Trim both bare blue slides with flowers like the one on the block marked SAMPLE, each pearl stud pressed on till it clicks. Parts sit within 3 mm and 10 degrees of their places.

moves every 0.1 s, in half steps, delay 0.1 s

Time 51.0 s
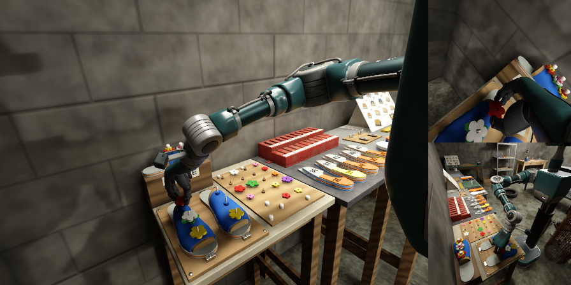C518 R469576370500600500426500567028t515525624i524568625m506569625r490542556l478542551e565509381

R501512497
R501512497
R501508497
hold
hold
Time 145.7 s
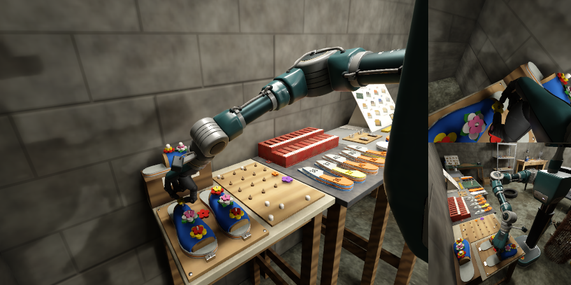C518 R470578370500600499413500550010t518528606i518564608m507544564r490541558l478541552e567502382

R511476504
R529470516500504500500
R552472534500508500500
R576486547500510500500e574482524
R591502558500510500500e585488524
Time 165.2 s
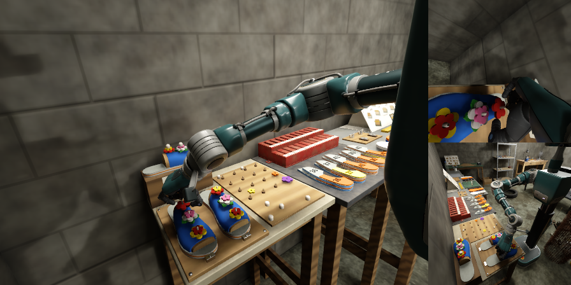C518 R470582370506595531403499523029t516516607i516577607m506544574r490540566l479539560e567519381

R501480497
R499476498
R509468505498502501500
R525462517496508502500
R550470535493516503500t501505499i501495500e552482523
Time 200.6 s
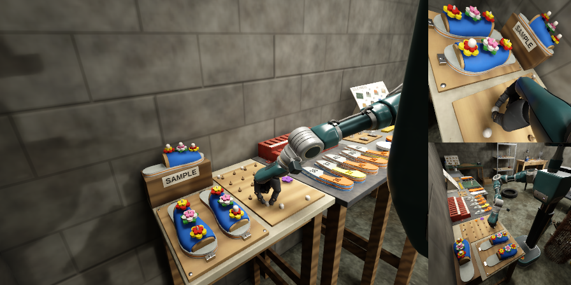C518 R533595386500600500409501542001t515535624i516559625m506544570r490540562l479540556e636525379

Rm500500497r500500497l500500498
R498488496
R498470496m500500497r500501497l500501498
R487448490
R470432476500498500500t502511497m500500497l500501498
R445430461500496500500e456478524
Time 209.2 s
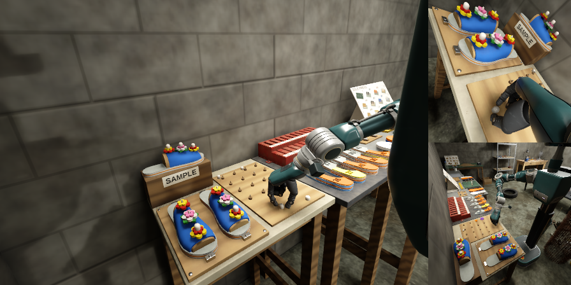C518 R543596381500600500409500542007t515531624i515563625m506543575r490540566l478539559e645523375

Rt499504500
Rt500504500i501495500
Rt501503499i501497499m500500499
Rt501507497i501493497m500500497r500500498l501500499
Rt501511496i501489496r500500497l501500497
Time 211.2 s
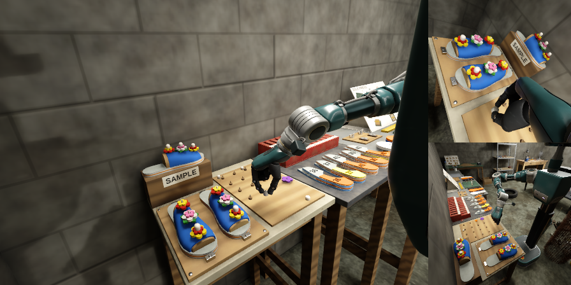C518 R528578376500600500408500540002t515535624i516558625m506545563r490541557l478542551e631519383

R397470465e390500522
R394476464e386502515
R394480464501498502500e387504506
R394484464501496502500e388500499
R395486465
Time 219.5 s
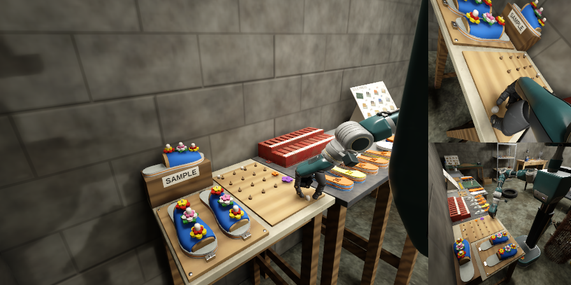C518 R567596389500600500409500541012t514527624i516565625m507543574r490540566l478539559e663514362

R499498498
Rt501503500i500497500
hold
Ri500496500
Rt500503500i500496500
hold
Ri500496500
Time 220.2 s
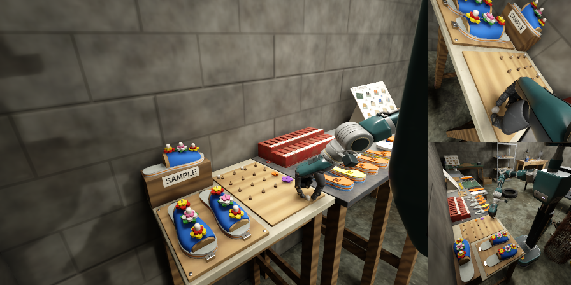C518 R567596389500600500409500541007t515531624i516561625m507543574r490540566l478539559e663514362

Rt500503500i500496500
Ri501496500
Rt500501500i500498499
Rt500504499i501495498m500500499r500500499l501500499
Rt501509497i502491496m500500497r500500497l501500497
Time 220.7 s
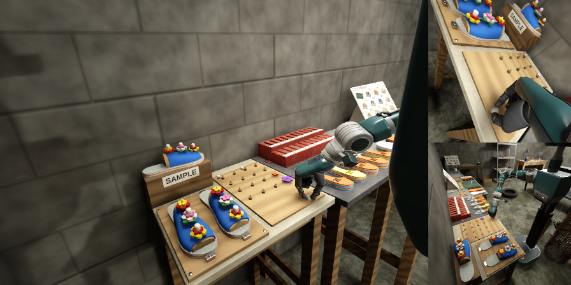C518 R567596389500600500409500541004t515532624i516558625m507543574r490540566l478539559e663514362

Rt501510497i502490497
Rt501510497m500500497r500500497
Rm500500497r500500497l500500498
Rt501510497m500500497l500500498
Rm500500497r500500497l500501498
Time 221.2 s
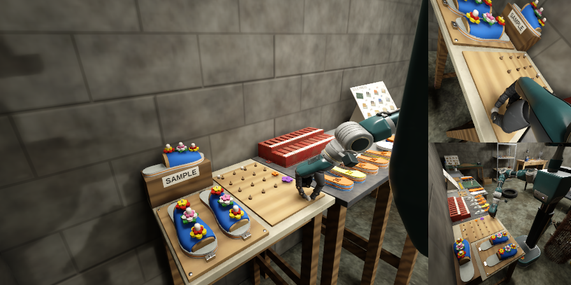C518 R567596389500600500409500541002t515533624i517557625m507543570r490540562l479540555e663514362

hold
R499490498m500500497r500500497l500501498
R498472496
R487452495
R469438490i501490496m500501497r499501498l500501498
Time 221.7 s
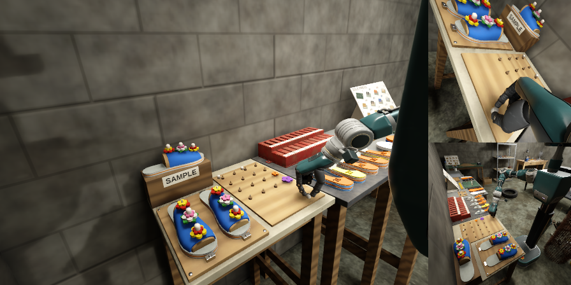C518 R567592388500600500409500541001t515534624i517557625m507544566r491540558l479541553e664513362

R444434487500498500500
R422440482
R407450478500496500500m500501499r500502499
R400458476
R397464475500496500500e415508559
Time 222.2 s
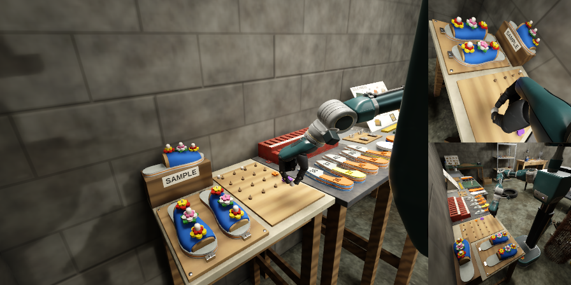C518 R550578385500600500408500539002t515533624i516556625m507545563r490542556l478542551e656514369

R397470475e407504556
R395474476500498500500
R395478474500498500500
R395482474501496502500
R395486474501496502500e395506529
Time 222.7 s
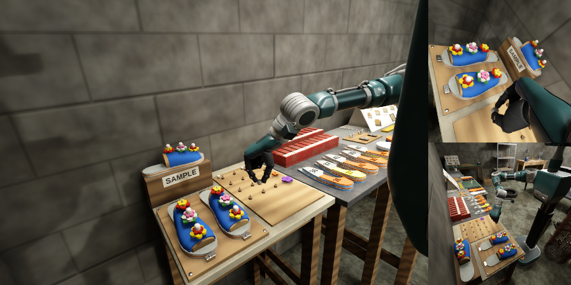C518 R524571379500600499407501537002t515533624i516557625m507545563r490542556l478542551e631516383

R400490476e398504521
R410494479500498500500e405502513
R431504482
R462518488
R484522494
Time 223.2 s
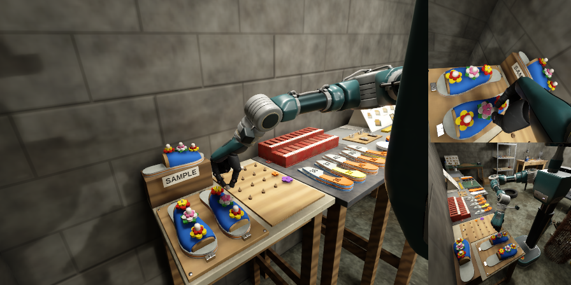C518 R503570374500600499406501535002t515533624i516557625m507545563r490542556l478542551e606517388

hold
hold
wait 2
Rt502511497i501491497
R498502496
R498508495
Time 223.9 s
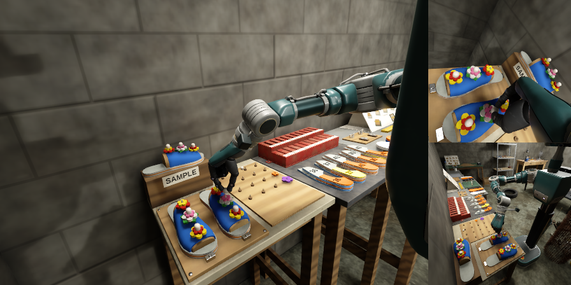C518 R501572374500600499406500535002t515533624i516557625m507545563r490542556l478542551e604519388

R498512495
R498512496
R499510498
R499512498
R501510497
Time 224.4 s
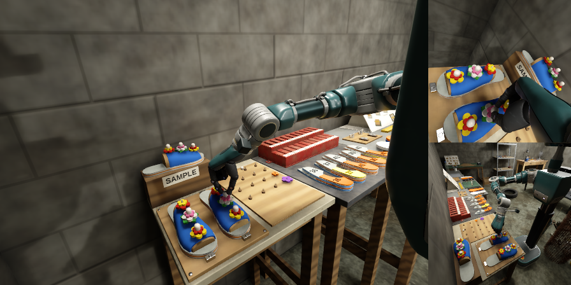C518 R500575374500600499406500535002t516534624i516557625m507545563r490542556l478542551e604521388

R500506496
R499500498
hold
hold
hold
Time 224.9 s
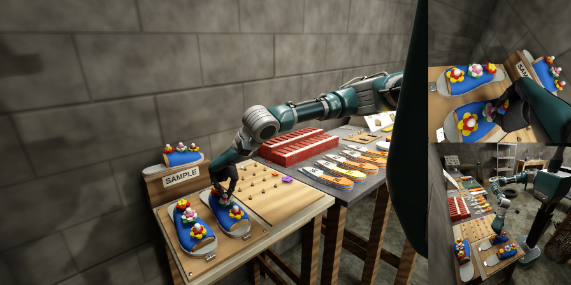C518 R501576374500600499406500535002t516534624i516557625m507545563r490542556l478542551e604522387

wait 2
Rt501513496i503486495m500500501
R500504496t502525490i505475489m500499502r500500501l500500501
R500510496t504535482i507466480m500499501
R500514496t504535482
R501520497t505536482i507466480m500500499r500501499
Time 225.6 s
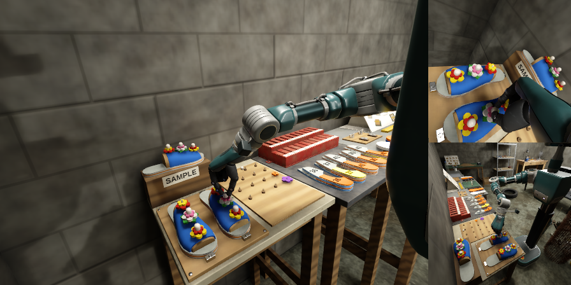C518 R500576374499600500406500535000t515535624i516556625m507545564r490542557l478542552e604522387

R501524497t505535482l501500499
R501528497i507466480
R501530497
R499500498499500498500
hold
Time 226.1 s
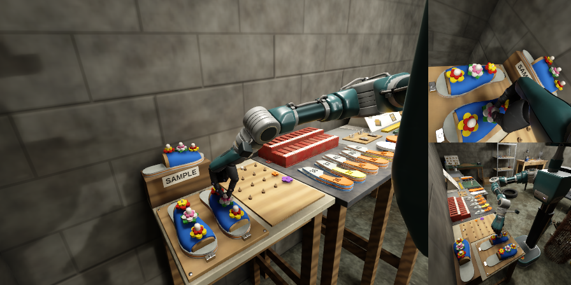C518 R500576374499600500406499535000t515535623i516556625m507545563r490543556l479542551e604523387

hold
Rt504526487i505476485
Rt503521490i504480489r500500501
Rt502516494i503485493m500500501l500500501
R502510495t502513495i502487494m499500502r500499502
R502504495t501506498i501495497m499499505r500498504l501498502
R502498495t501496501i499507501r500497506l501498505
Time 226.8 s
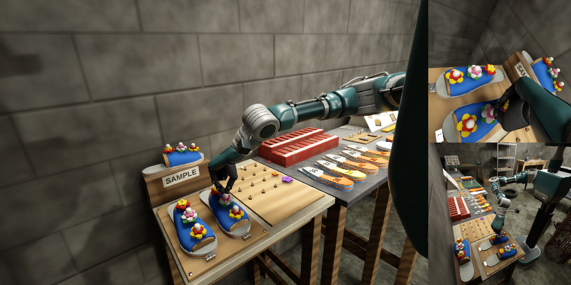C518 R500575374499600500406499535000t515540622i517551623m506544565r490543557l478542552e604522387

Rt500490502i498513502m500499507r500499504l501498507
R502494499t500489502
R502486504500502500500t500491502m500500505r500500502
R504480520502510499500t500497501
R512486547502524499500r500500502l500500501
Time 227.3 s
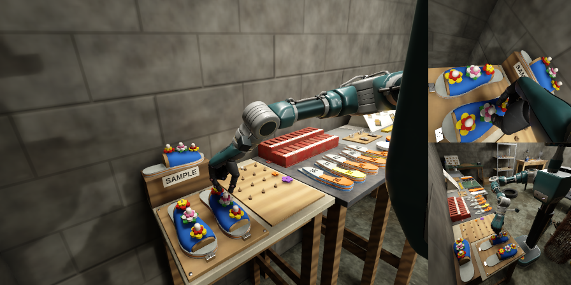C518 R501573375500600499407500536009t515529624i515563625m506543573r490541563l479539559e605521388

R521494572500534500500t500501500r500500502
R523500582500538500500
R524502584500538500500r500500502e515494500
R521504582500538500500
R524504584502538499500
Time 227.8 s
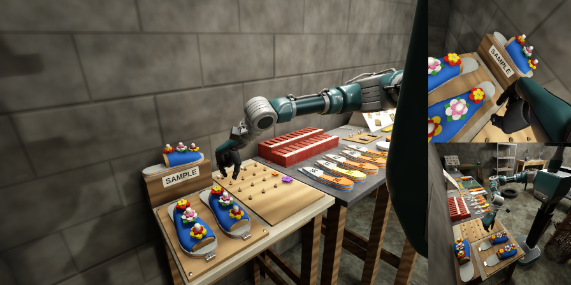C518 R506572394499600499422500562009t515529624i515564625m506543574r491540566l479539560e609520388

R524508584502540499500
R524508584502540499500
R523510582502540499500
R523510582502538499500e487500501
R523512582500538500500e487498501
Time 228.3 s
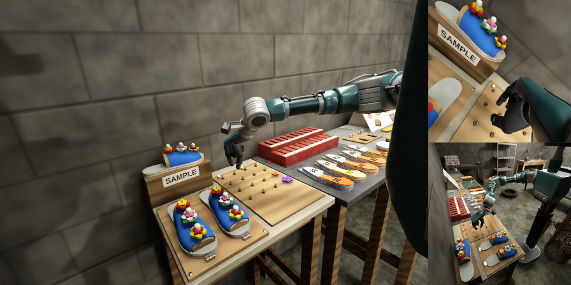C518 R512574416500600499448500585009t515529624i515564625m506543574r491541566l479539560e609521387

R523512582502538499500
R522516580502538499500
R522518580502540499500
R522522580502540499500
R523526577502538499500
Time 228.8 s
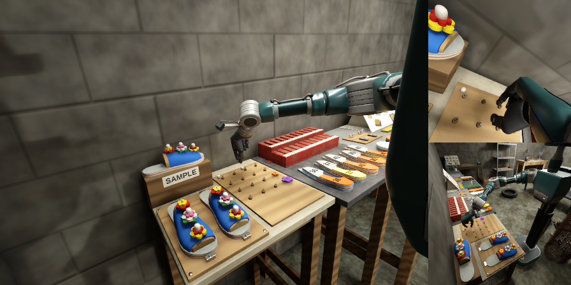C518 R518579437500600499480501598009t515529624i515564625m506543574r491541566l479539560e604521387

R521534572503536501500
R516542556503532501500
R509544531502524499500
R503534512502514499500t500498500i500502500
R500518500e486504498
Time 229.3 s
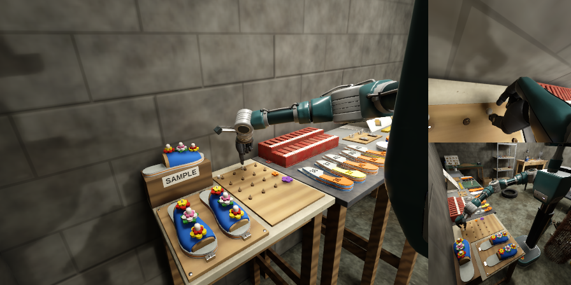C518 R522588452500600499506501600009t515529624i515564625m506543574r491541566l479539560e594526386

R501506497
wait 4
R498498496
hold
R498496496
hold
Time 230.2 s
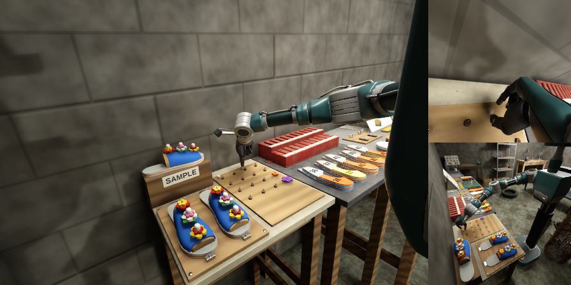C518 R522590452500600500508500600012t515528624i515565625m506544574r491541566l479539560e593526386

hold
hold
R499508498
R499520498
R498526496
R499522498
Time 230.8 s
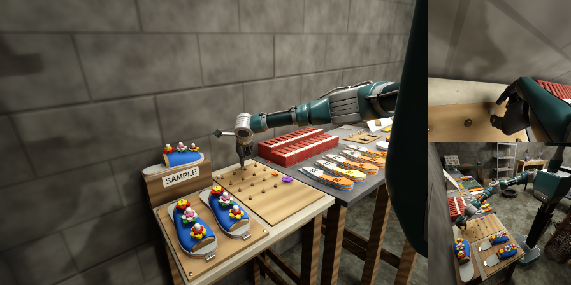C518 R522592452500600500508500600012t515528624i515565625m506544574r491541566l479539560e592527385

R499514498
R501508497
R500504496
hold
hold
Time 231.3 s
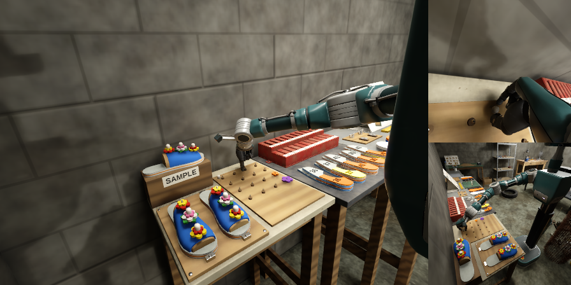C518 R522596452500600500508500600012t515528624i515565625m506544574r491541566l479539560e591529385

Rt500504500i500497500
Rt500506500i500495500
Ri500495500
Rt500505500i500495500
Rt500505500i501495500
Rt500502499i500497499
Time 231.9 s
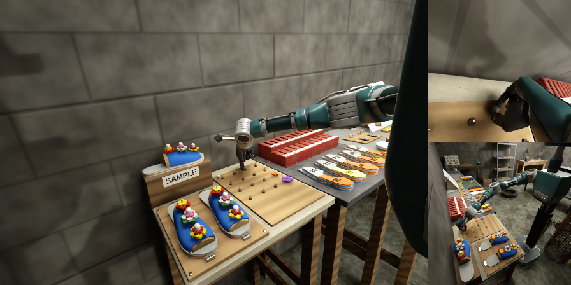C518 R522596452500600500508500600004t515533625i515561626m506543574r491541566l479539560e591529385

Rt501506498i501493498m500500499r500500498l500500499
Rt501510496i501490496m500500497r500500497l500500497
Rt502512496i502489496
Rt501512496i502489496m500500497r499500497
Rm500500497r499500497l501501498
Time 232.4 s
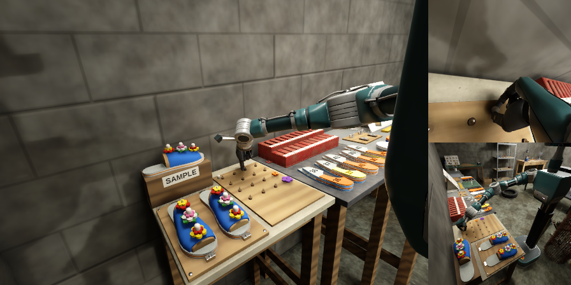C518 R522596452500600500508500600002t515534624i516558625m506544572r491540564l479539557e591529385

Rm500500497l501501498
Rm500500497r500500497l501501498
R499494498m500500497l500500498
R498478496m500500497r500501497l500500498
R497458493
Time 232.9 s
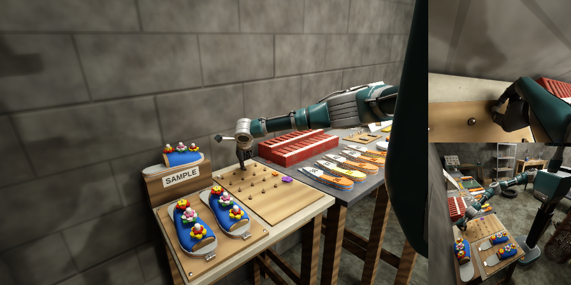C518 R522596452500600500508500600002t515534624i516558625m506544568r490540560l479540554e591529385

R484442474500498500500t502512497m500500497r500501497l500501498
R470436452500494500500e504474509
R454440431500492500500e499474507
R448448416500492500500m500501498r500501499l500501499e489480505
R442458408500492500500e477490502
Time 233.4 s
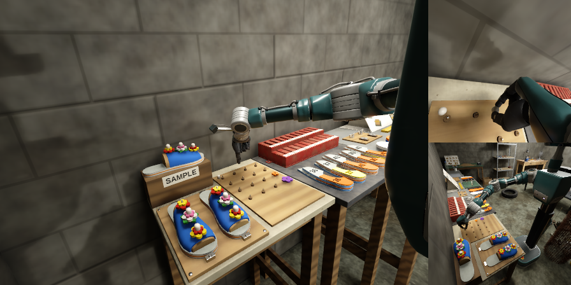C518 R517582444500600500504500600002t515534624i516558625m506544564r490541557l478541552e594523387

R439464407500492500500e469494499
R438470405500492500500e463494496
R437474403497492499500
R437478403497492499500
R437480403500494500500
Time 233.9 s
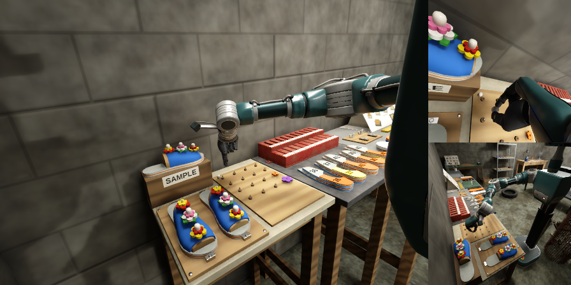C518 R502574421500600500497500600002t515534624i516558625m506545562r490542556l478542551e587521386

R439482402500494500500e443498486
R439484400500492500500e440496483
R437486403500492500500e438498479
R437488401500492500500e434500474
R437490403499492498500
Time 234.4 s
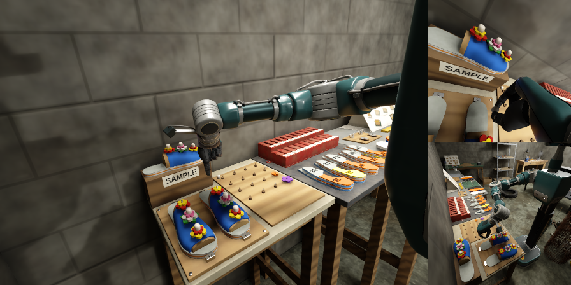C518 R486570396499600500491500600002t515534624i516558625m506545562r490542556l478542551e573521382

R437492403499492498500
R443496409498492501500e435486467
R450500421500494500500e443476470
R468510448500496500500e462488478
R483522471e480506485
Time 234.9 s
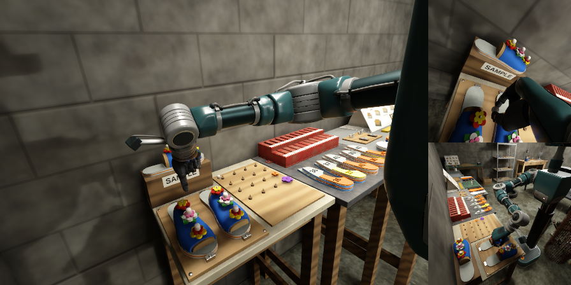C518 R472568373500600500485500599002t515534624i516558625m506545562r490542556l478542551e556519374

R495518489e495510493
hold
hold
hold
hold
hold
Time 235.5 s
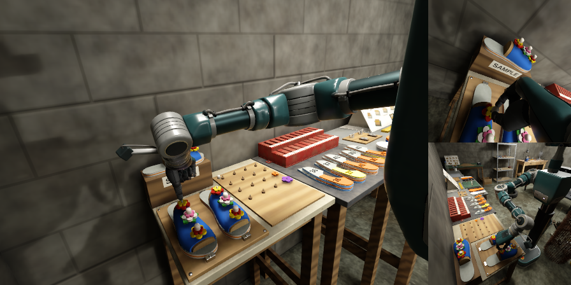C518 R469571370500600499484501599002t515534624i516558625m506545562r490542556l478542551e553520372

R502500499
hold
R502500499
R502500499
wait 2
R501502497
R501506497
R502510499
R502512499
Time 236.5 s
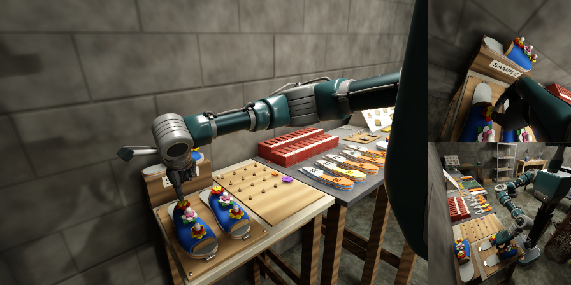C518 R470572370500600499484501599002t515534624i516558625m506545562r490542556l478542551e553520372

R502512499
R501512497
R501510497
hold
hold
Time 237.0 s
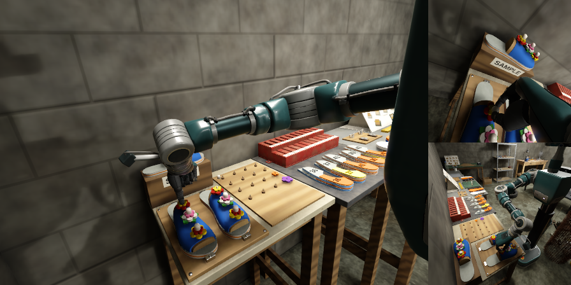C518 R470575370500600499484501599002t515534624i516559625m506545562r490542556l478542551e553522372

R501500497
hold
hold
hold
hold
hold
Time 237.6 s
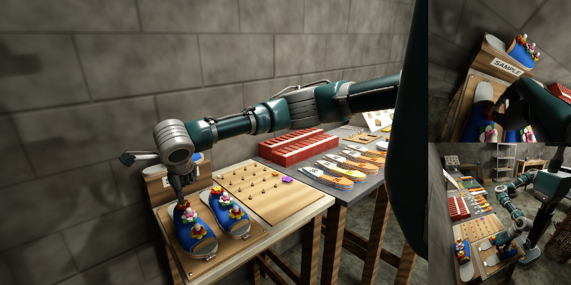C518 R470575370500600499484501599002t515534624i516559625m506545562r490542556l478542551e553522372

R502502499t504519493i503483494m500500501
R502506499t505531486i505472487m500500502r500500501l501499501
R501510497t506537480i507465480m500500501
R499514498r500501500
R500520500t506536481i507464480m500500499l500501499
R500524500
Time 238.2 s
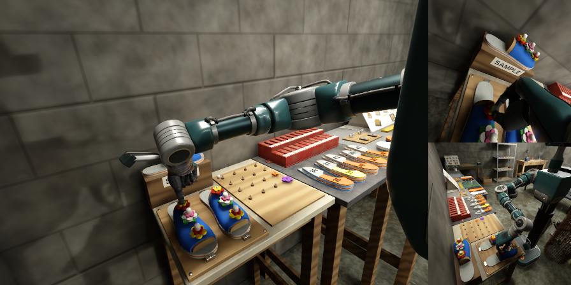C518 R470575370500600500484500599001t515536624i516559625m506545564r490542557l479541552e553522372

R500526500500500500500
R502524499t505536481i508464479
R499500498
hold
hold
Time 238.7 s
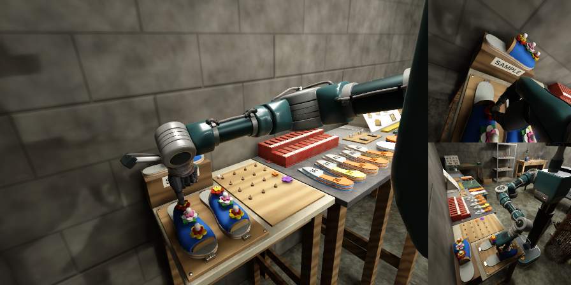C518 R470576370499600500484500599001t515536624i516558625m507545563r490543556l478542551e554523372

R502504499
hold
hold
R502504499t504526488i505473487
R502500499t501508498i501492498
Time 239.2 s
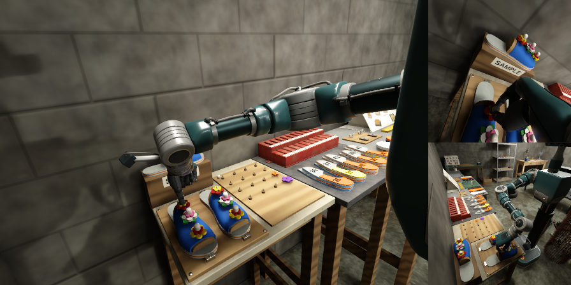C518 R470575370500600499484501599001t514536624i516558625m507545563r490543556l478542551e554523372

R502496499t500499500i500501500
R502496499t500499500i499501500
R502494499t500499499i500501499
R501490497t500499499i499502499
R501488497t500498500i499503500
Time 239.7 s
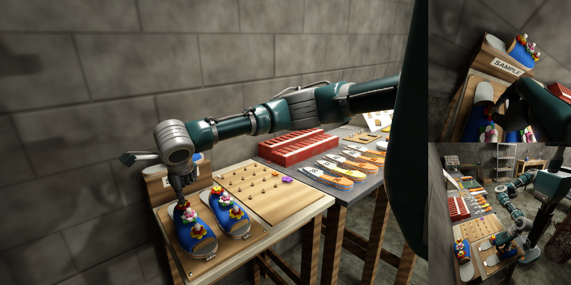C518 R470575370500600499484501599004t514533624i516560626m507545563r490543556l478542551e554522372

R501486497t500497500
R501486497t501498501m500499504r500498504l500498503
R499488498t502503501i501495500m500499512r500497510l501497509
R499490498
Rt501505500i501494500
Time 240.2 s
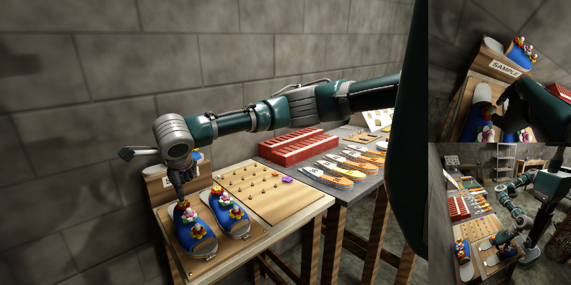C518 R470572370500600500484500599007t514531624i515563626m507544567r490541560l478540554e554521372

R501494497t500505500i500495500
Rt500505500i500495500
R502500499t500505500i501494500
R502506499t500505500i501495500
R502510499t500502500
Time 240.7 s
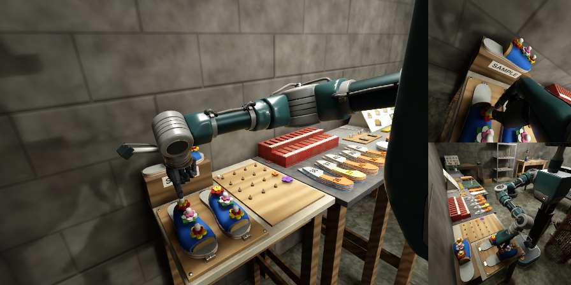C518 R470571370500600500484500599000t515539625i516554626m507544575r490540566l479539560e554521372

R501512497t501512496i502487495m500500498r500500499l500500499
R501512497t503525489i505474488m500500497r500500497l500500497
R501512497t505536480i508464478
R501516497t505537478i508463476m500500497r500500497
R501520497m500500497r500500497l501501497
